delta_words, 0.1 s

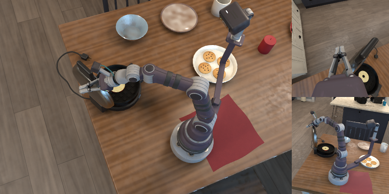R -146 860 447, -82 58 1, -15 -22 96, 0. Camera 1186, 5 90 44, 100 -6 0

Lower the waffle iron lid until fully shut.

R left 32 up 3 away 6 tipaway 1 cw 2 tipleft 2 open 1
